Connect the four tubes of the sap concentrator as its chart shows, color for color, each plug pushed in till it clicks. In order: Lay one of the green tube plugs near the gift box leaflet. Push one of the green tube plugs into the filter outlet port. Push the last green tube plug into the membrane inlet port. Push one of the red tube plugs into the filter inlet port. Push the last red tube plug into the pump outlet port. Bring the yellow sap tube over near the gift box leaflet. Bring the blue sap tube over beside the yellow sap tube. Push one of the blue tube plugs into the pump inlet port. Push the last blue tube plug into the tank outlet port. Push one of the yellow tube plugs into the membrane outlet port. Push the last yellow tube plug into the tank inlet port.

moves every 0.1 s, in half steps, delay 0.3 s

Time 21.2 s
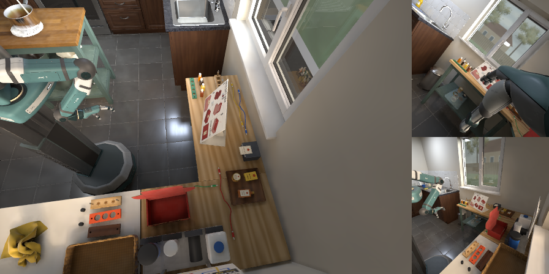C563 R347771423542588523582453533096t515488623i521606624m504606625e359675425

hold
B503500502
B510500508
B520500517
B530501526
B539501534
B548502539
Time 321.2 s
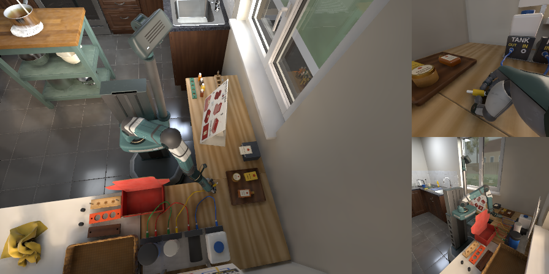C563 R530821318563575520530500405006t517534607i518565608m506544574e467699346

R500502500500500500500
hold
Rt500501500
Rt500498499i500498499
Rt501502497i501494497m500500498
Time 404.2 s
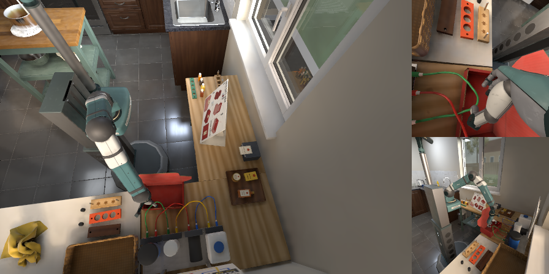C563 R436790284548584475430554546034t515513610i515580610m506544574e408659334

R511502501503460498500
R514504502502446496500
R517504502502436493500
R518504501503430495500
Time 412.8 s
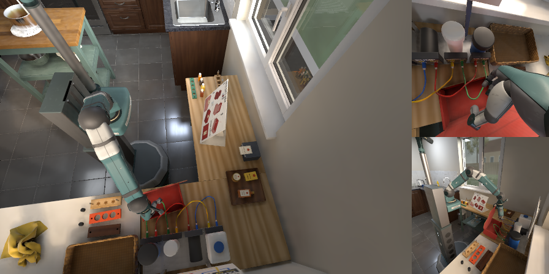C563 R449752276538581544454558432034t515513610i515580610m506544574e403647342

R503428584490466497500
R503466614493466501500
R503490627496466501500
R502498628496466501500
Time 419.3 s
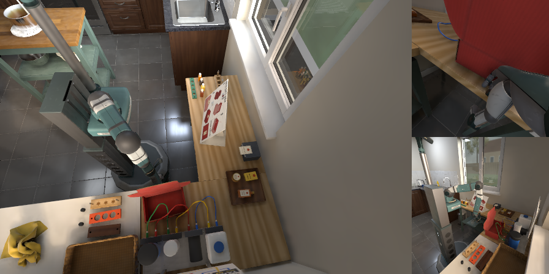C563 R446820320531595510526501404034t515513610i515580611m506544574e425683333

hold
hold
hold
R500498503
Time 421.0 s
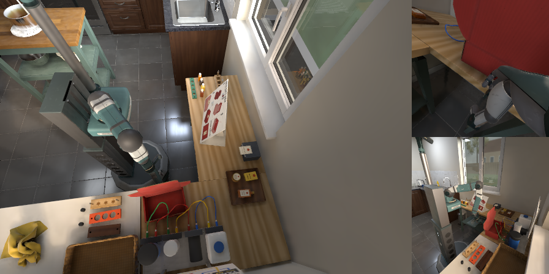C563 R444819326530595511529502404034t515513610i515580610m506544574e427683335

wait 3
R505478503508498507500
R512454509515498513500
R517432512524498517500
R518418514529496523500t500498504i500505507
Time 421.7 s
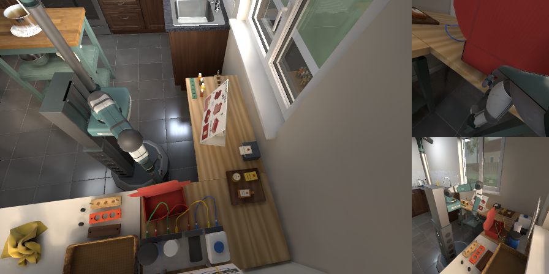C563 R445817327528595513530504405034t515513610i515580610m506544574e427680336

R520404512530496525500t500494511i500509514
R520396512529500523500t501492513
R515390509522506516500t500494508
R511388504515510509500t500497503
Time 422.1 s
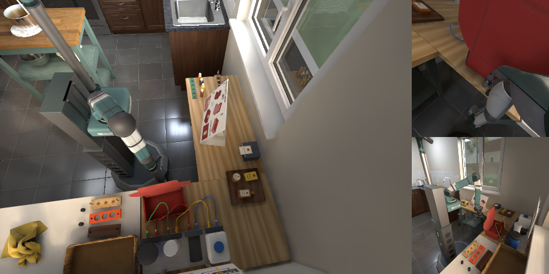C563 R448800330514594531529527408039t515510615i515586619m506544574e422656346

R507388499510514503500
R503390498507516499500
R502390496504516499500
R503390495504516499500
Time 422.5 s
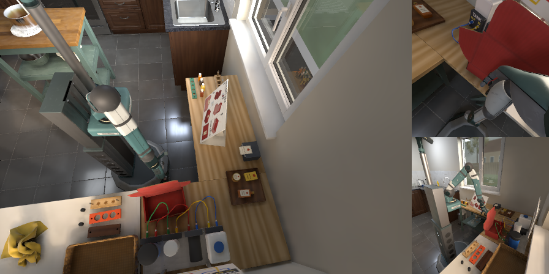C563 R450776331510590542521539410047t516505623i515589624m506544574e411637359

R503390495506516498500
R504392492506518498500
R506396478506522498500
R506404459505526496500
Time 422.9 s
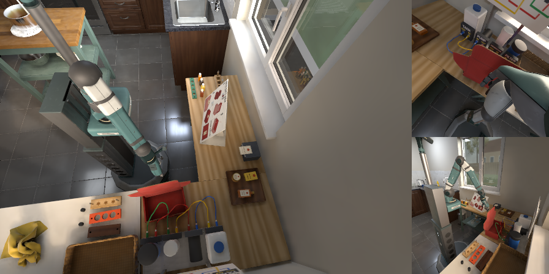C563 R450752330516589543510542410047t515504623i515589624m506544574e397625373

R508422435505532496500
R510442421503534495500
R510462419503532495500
R507474428502526496500
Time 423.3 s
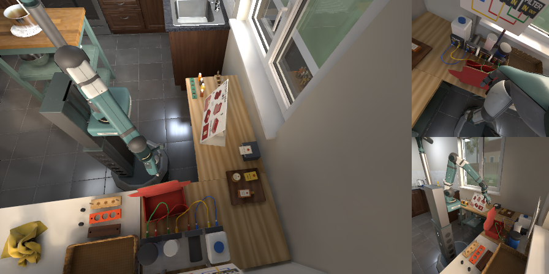C563 R452732322527587542493545411047t515504623i515589624m506544574e389622380

R505482445500518497500
R502486460500514497500
R501494479
hold
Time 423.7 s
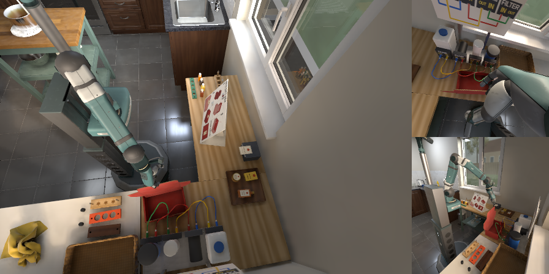C563 R454725307538585537477547415047t515504623i515589624m506544574e391624374

hold
hold
hold
hold
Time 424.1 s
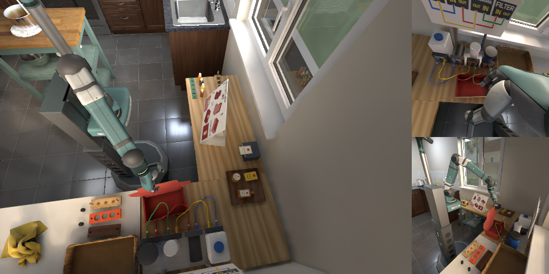C563 R455724304539585536475548416047t515504623i515589624m506544574e392624373

hold
hold
hold
hold
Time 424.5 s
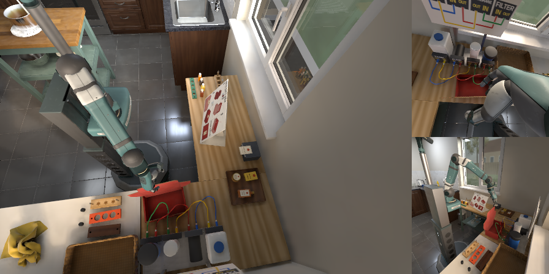C563 R454724304539585536475548416047t515504623i515589624m506544574e392624373

hold
hold
hold
hold
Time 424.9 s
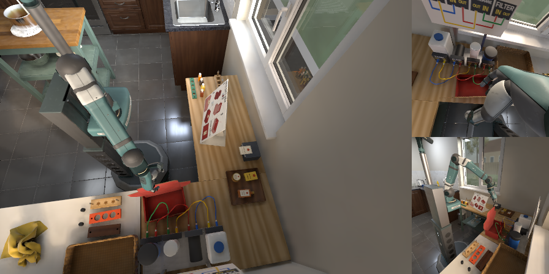C563 R454724304539585536475548416047t515504623i515589624m506544574e392624373

done
